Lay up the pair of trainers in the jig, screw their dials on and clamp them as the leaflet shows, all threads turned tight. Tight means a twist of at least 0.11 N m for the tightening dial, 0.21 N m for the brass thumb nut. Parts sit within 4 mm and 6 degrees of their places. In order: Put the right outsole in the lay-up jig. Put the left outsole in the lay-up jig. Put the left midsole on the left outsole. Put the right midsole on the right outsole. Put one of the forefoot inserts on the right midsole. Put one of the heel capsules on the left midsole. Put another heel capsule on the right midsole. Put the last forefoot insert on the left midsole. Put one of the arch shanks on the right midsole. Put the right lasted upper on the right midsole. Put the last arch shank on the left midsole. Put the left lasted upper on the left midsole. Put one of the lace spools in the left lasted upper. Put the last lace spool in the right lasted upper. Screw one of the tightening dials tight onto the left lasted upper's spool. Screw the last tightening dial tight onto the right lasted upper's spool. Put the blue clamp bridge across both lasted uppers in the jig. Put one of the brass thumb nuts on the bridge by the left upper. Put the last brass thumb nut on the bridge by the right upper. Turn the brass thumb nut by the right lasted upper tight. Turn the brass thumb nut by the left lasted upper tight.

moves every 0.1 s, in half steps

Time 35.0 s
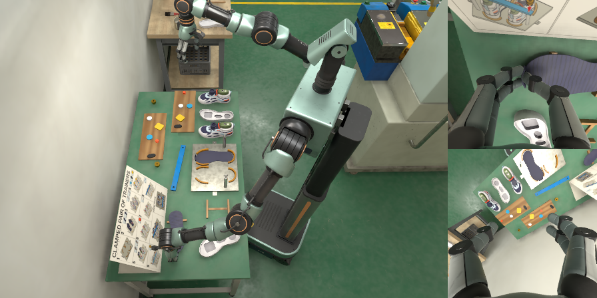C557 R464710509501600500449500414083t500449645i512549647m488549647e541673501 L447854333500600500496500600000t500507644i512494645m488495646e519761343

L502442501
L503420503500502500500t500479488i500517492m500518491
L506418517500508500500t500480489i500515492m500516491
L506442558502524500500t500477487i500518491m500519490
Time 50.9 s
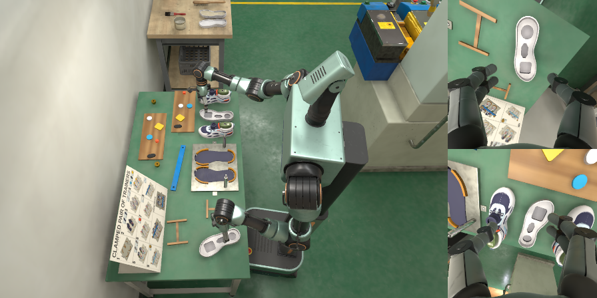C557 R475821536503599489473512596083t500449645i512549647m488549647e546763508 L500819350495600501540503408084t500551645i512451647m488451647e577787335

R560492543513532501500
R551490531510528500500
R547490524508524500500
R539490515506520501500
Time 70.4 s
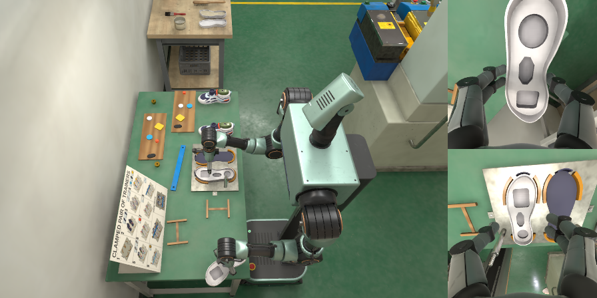C557 R485827439500600500498500600077t500452645i512547646m488546647e562788441 L506839320500600500557500418063t500547645i512468647m488465646e585787322

R502498500
hold
hold
B503497496
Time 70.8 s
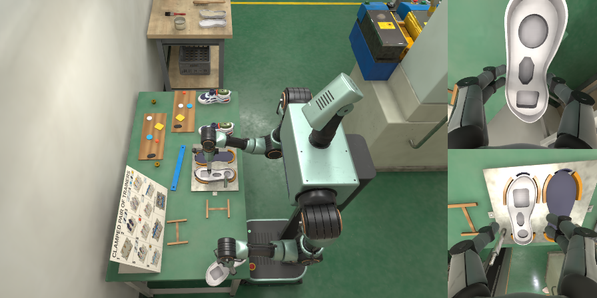C557 R485827439500600500498500600077t500452645i512547646m488546647e562788441 L506839320500600500557500418063t500547645i512468647m488465646e585787322

B507490490
B512482482
B517475474
B522468467
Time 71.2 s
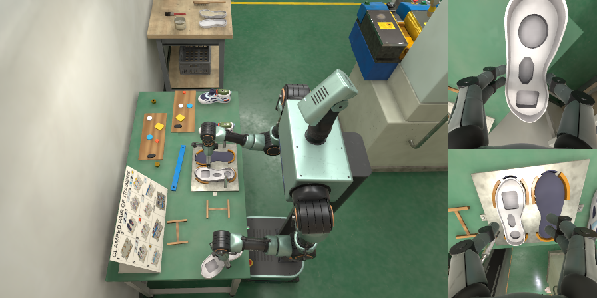C557 R484826449500600501503499600077t500452645i512547646m488546647e560788449 L499839330500600500553500415063t500547645i512468647m488465646e578788329

B526461461
B529456456
B531451450
B533447446
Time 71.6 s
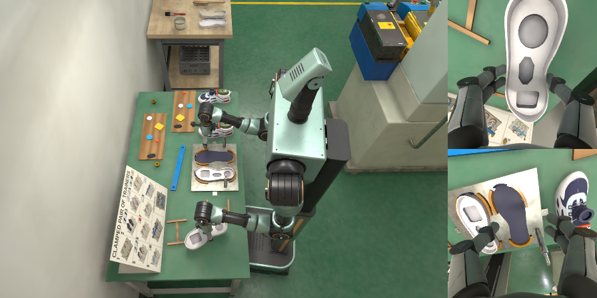C557 R481827481500600500516499599077t500452645i512547646m488546647e557788470 L481839360500600500542500409063t500547645i512468647m488465646e559788349

B536443442
B538441441
B539438438
B538438438
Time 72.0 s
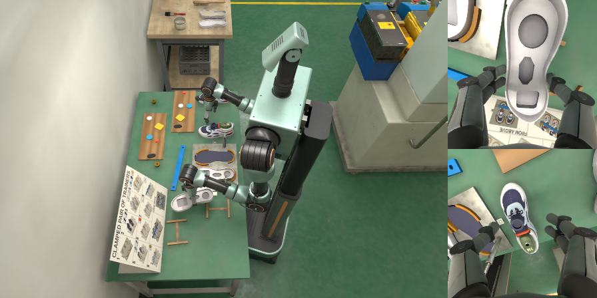C557 R484827523500600500533500594077t500452645i512547646m488546647e558788499 L463839404500600500526500403063t500547645i512468647m488465646e538787379

B538439438
B537441440
Li500506499 B536443442
B535445445
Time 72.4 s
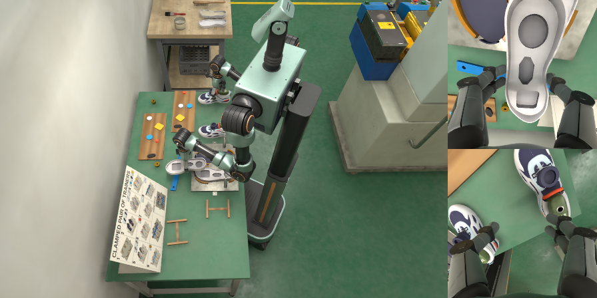C557 R496827565500600500549500587077t500452645i512547646m488546647e563788528 L454839451500600500508500400063t500547645i512468647m488465646e524787414

B532451450
B528456456
B525462461
R502496493 B521469468
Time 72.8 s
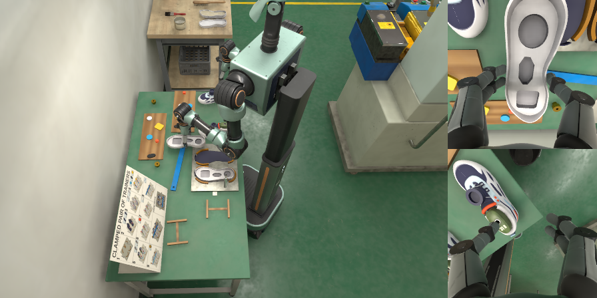C557 R508827595500600500560500580077t500452645i512547646m488546647e571788549 L452839489500600499495499400063t500547645i512468647m488465646e516787441

B516476475
B512482482
B506491490
hold
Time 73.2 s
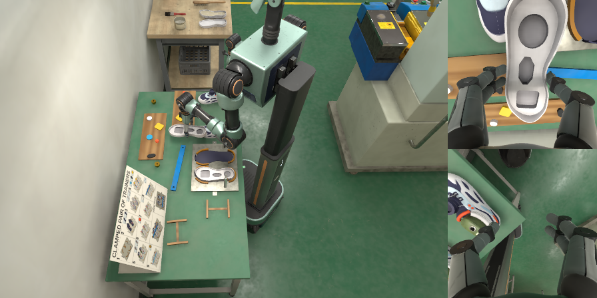C557 R516827607500600500564500576077t500452645i512547646m488546647e575788557 L453839504500600499490499401063t500547645i512468647m488465646e514787453

hold
hold
hold
hold
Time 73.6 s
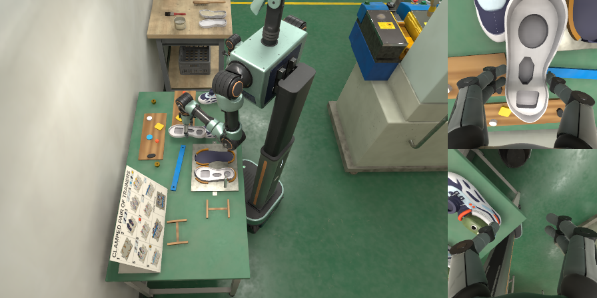C557 R515826606500600500564500576077t500452645i512547646m488546647e575788557 L453839502500600500489500401063t500547645i512468647m488465646e514787453

hold
hold
hold
hold
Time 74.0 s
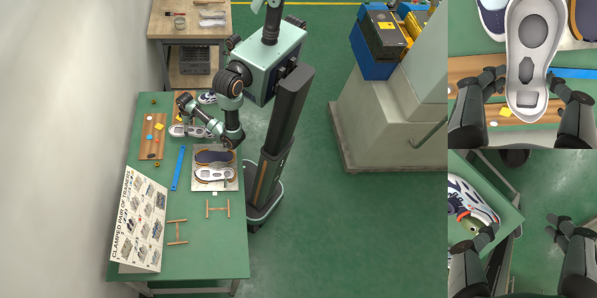C557 R515827607500600500564500576077t500452645i512547646m488546647e575788557 L453839503500600500489500401063t500547645i512468647m488465646e514787453

hold
L518500473500498500500
L538504444500496500500
L556508417500494500500
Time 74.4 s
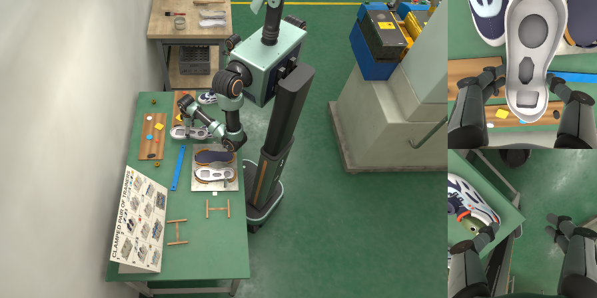C557 R515827607500600500564500576077t500452645i512547646m488546647e575788557 L456839498500600500491500400063t500547645i512468647m488465646e517786447

L569508401500492500500
L578510399500490500500
L585510408500490500500
L597510423500490500500
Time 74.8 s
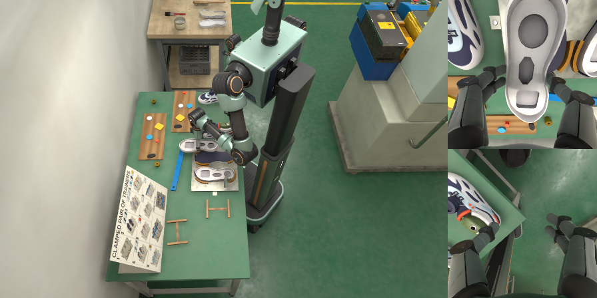C557 R515827606500600500564500576077t500452645i512547646m488546647e575788557 L472842478500600500497500400063t500547645i512468647m488465646e528775422

L600508445500490500500
L591506470500492500500
L571502489500494500500
L539500499
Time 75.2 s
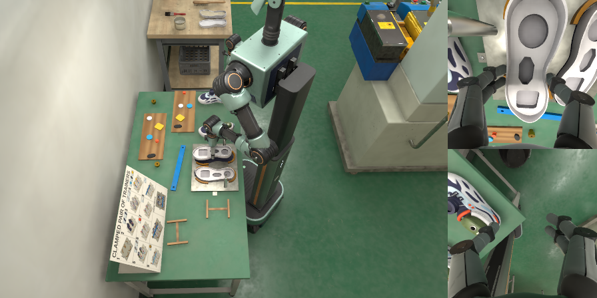C557 R515827606500600500564500576077t500452645i512547646m488546647e574788558 L490843470500600500503500400063t500547645i512468647m488465646e547763420

hold
hold
hold
L500500498
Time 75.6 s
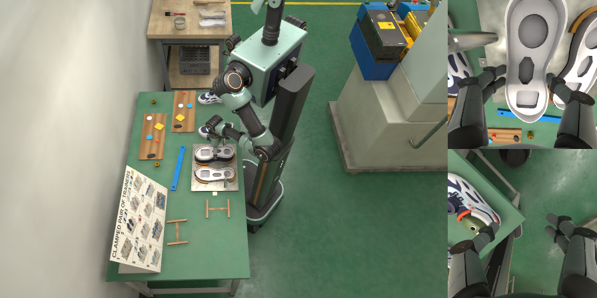C557 R515827606500600500564500576077t500452645i512547646m488546647e574788558 L491843470500600500504500400063t500547645i512468647m488465646e550762421

hold
hold
hold
hold
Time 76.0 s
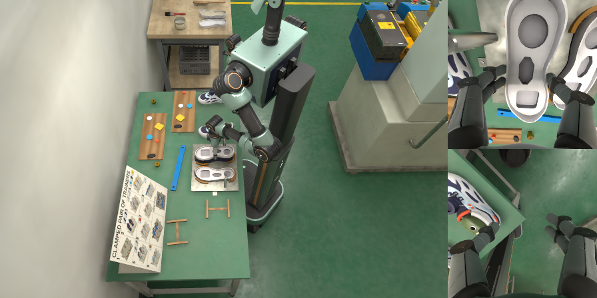C557 R515827606500600500564500576077t500452645i512547646m488546647e574788558 L492843470500600500504500400063t500547645i512468647m488465646e550763421

hold
hold
hold
L502500501
hold
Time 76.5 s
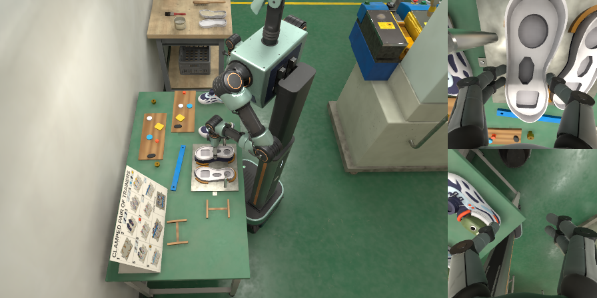C557 R515827606500600500564500576077t500452645i512547646m488546647e574788558 L492843470500600500504500400063t500547645i512468647m488465646e550763421

hold
hold
L500520502500500502500
L501540504501502504500
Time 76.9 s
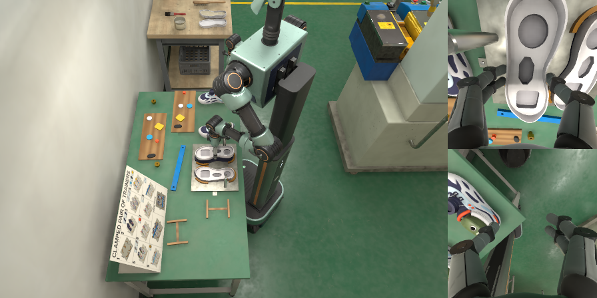C557 R515827606500600500564500576077t500452645i512547646m488546647e574788558 L492845471500600500504500400063t500547645i512468647m488465646e550763422

L501542504
L502532501500500502500
L500522500
L500518498
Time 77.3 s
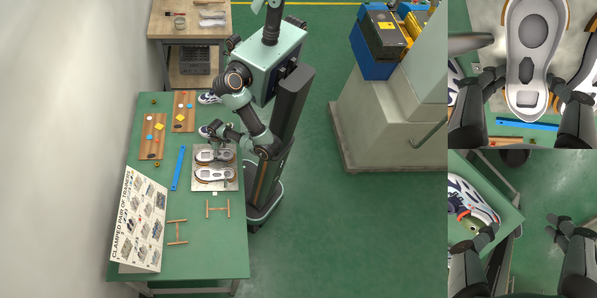C557 R515827606500600500564500576077t500452645i512547646m488546647e574788558 L492852471498600500503500400063t500547645i512468647m488466646e550765425

L500510498
L500506500
hold
hold
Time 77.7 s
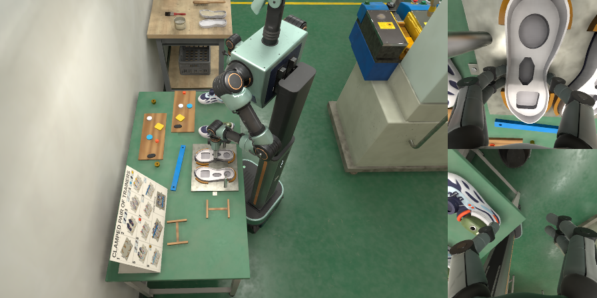C557 R515827606500600500564500576077t500452645i512547646m488546647e575788557 L492854471498600500503500400064t500548645i512468647m488465646e550765425

hold
Lt500495500i500503500m500504499
Lt500501500i500501500m500501500
Lt500502500i500498500m500498500
Lt500503500i500497500m500497500
Lt500503500i500496500m500496500
Lt500505500i500490500m500490500
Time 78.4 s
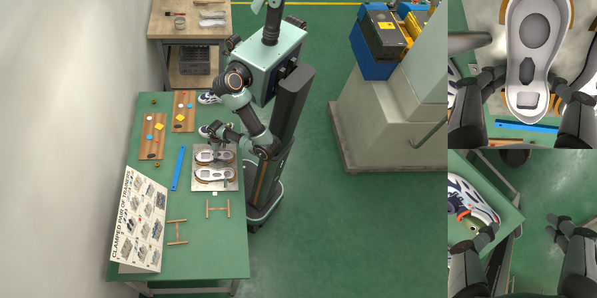C557 R515827606500600500564500576077t500452645i512547646m488546647e575788558 L491854471498600500503500400071t500551645i512465647m488462646e550765425

Lt500503500i500488500m500490500
Lt500499500
Lt500496500i500494500
Lt500494500m500499500
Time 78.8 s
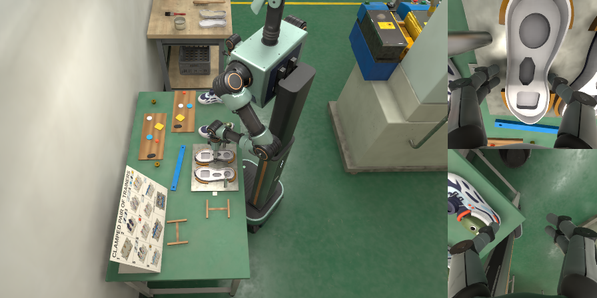C557 R515827606500600500564500576077t500452645i512547646m488546647e574788558 L491854471498600500503501400080t500551645i512454647m488454646e550765425

L502482500t500496500
L502452500
L502446500t500498500
L502470500
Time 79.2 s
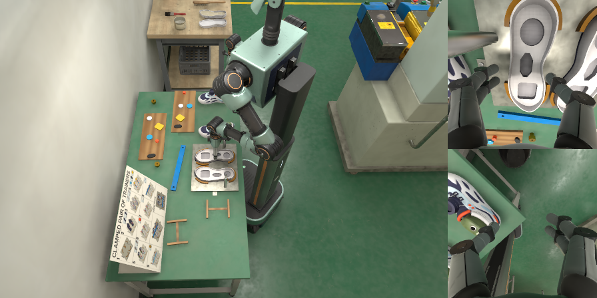C557 R515827606500600500564500576077t500452645i512547646m488546647e574788558 L492846471498600501503501400077t500548645i512454647m488454646e551763424

hold
hold
hold
L500486498
L500472498
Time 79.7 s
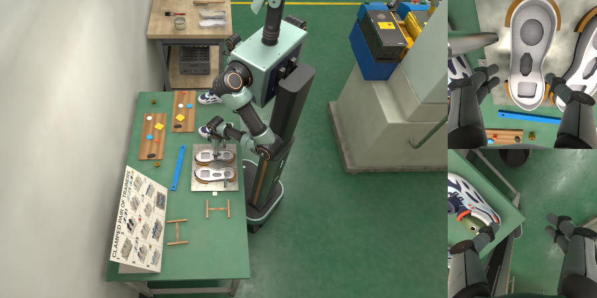C557 R515827606500600500564500576077t500452645i512547646m488546647e574788558 L492845471498600500503501400077t500547645i512454647m488454646e552762423

L502478500
L502492500
hold
hold
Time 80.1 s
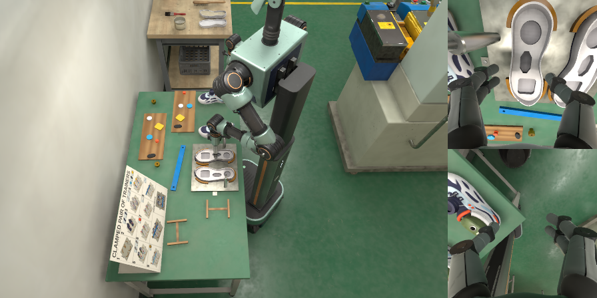C557 R515827606500600500564500576077t500452645i512547646m488546647e574788558 L492842471498600500503501400077t500548645i512454647m488454646e552762423

Lt500502501i500498500m500498501
Lt500508502i500492501m500492502
Lt500518502i500483502m500482502
Lt500521501i500480501m500478500
Lt500518499i500480499m500483499
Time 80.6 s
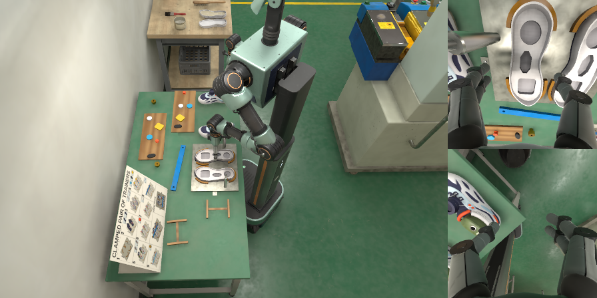C557 R515827606500600500564500576077t500452645i512547646m488546647e574788558 L492842471498600500503500400116t500567648i512435649m488434648e552762423

Li500488498m500489498
Lt500506498
hold
Lt500502499
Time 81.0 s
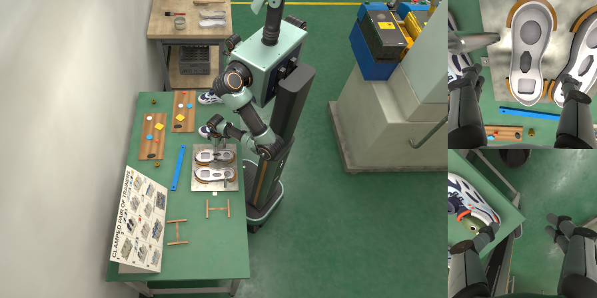C557 R515827606500600500564500576077t500452645i512547646m488546647e574788558 L492842471498600500503500400126t500575646i512427647m488427647e552762423

L487496507500502500500t500492500i500508500m500508500
L464494521500506500500t500488500i500512500m500512500
L435492538500512500500t500489500i500511500m500511500
L414490552500516498500t500491499i500510499m500510499
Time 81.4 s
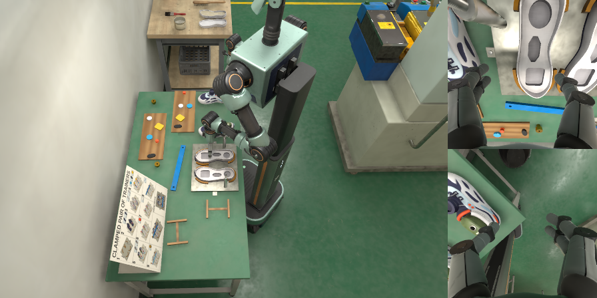C557 R516827606500600500564500576077t500452645i512547646m488546647e575788558 L483841477498600500497500400108t500563646i512439647m488438647e545768425

L399490559500518498500t500493499i500510499m500511499
L397490560500516498500t500494500i500511500m500511500
L401492559500516500500t500494500i500512500m500512500
L399492559500518500500t500493500i500512496m500513495
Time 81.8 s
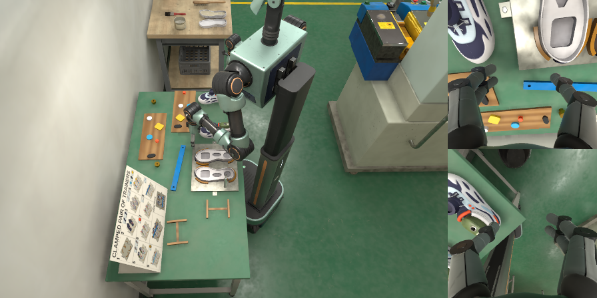C557 R515827606500600500564500576077t500452645i512547646m488546647e575788557 L461840489499600500485500401087t500555646i512452647m488452647e523782434

L401496559500518500500t500492500i500512493m500512492
L397500560500518500500t500492500i500513486m500512486
L401504559500518500500t500491497i500505493m500505493
L401506559500518500500t500491494i500504493m500504493
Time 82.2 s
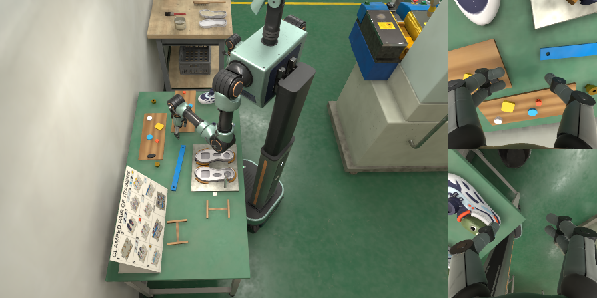C557 R515827607500600500564500576077t500452645i512547646m488546647e575788557 L439840502500600500472500404063t500545644i512465635m488466635e502787448

L401508559500518502500t500491490
L399512559500518502500t500493492i500502497
L405514558500516502500t500496494
L403514558500516502500t500497495
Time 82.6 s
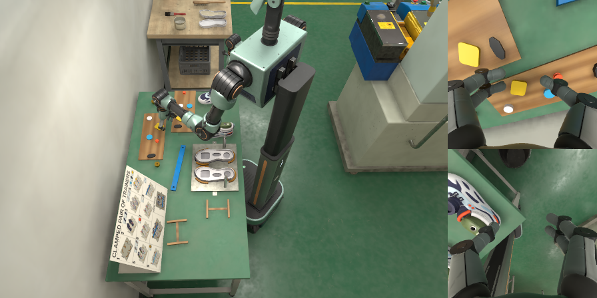C557 R515827606500600500564500576077t500452645i512547646m488546647e575788557 L418843514500600500461500408052t500536635i512467632m488467632e483785463

L416512551500516502500t500498498m500501500
L433510539502514501500t500498502i500502499m500503500
L462506523t500499499i500499500m500500501
L485500508500502502500t500499498i500499500m500499500
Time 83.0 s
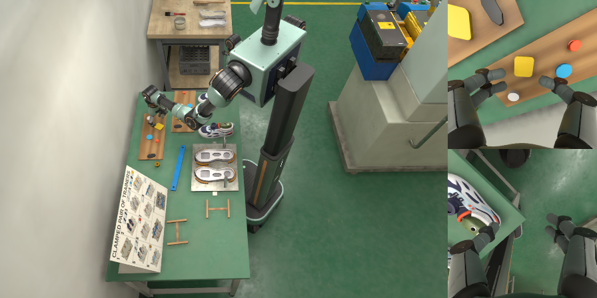C557 R515827607500600500564500576077t500452645i512547646m488546647e575788557 L406845522500600500454500411049t500534633i512468632m488468632e471779475

hold
hold
L504498499500500500500
hold
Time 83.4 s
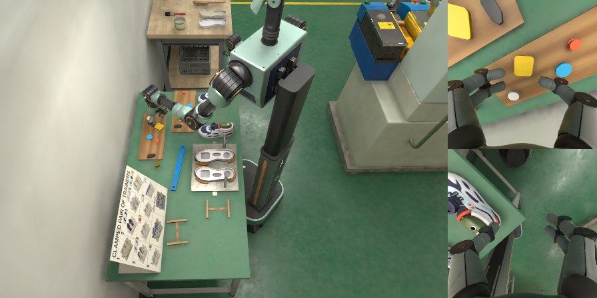C557 R515827606500600500564500576077t500452645i512547646m488546647e575788557 L406845521500600500453500412050t500534631i512467632m488467632e470779475

hold
hold
hold
hold
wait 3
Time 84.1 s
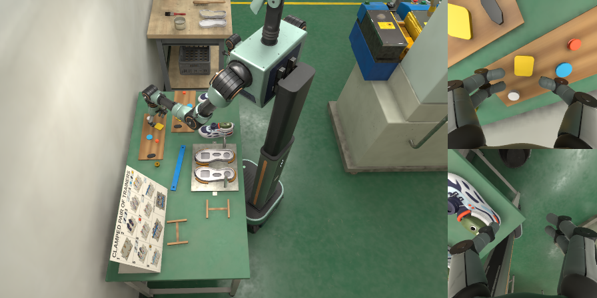C557 R515827606500600500564500576077t500452645i512547646m488546647e575788557 L406845522500600500453500412050t500534631i512467632m488467632e470779475

L501520496
L501542494
L501556496
L500556498
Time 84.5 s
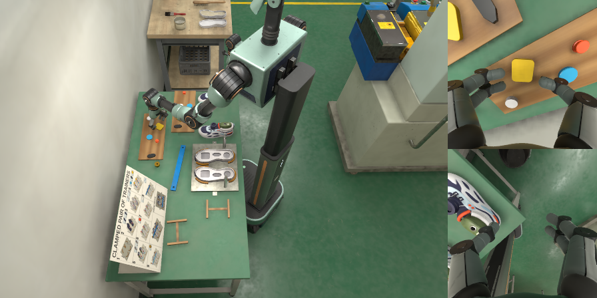C557 R515827606500600500564500576077t500452645i512547646m488546647e575788557 L406853521500600500453500412050t500534631i512467632m488467632e470778476

L500546500
L502530500
L502512500
hold
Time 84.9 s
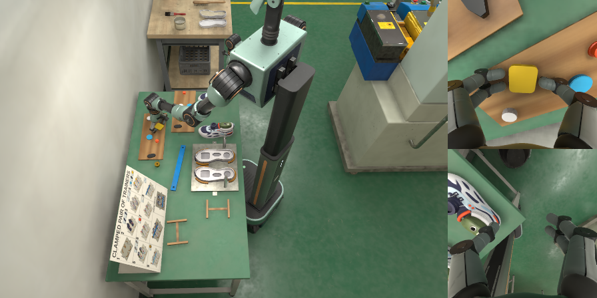C557 R515827606500600500564500576077t500452645i512547646m488546647e575788557 L405860521500600500453500412050t500534631i512467632m488467632e468777478

hold
Lt500501500
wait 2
Lt500495499i500505499m500505499
hold
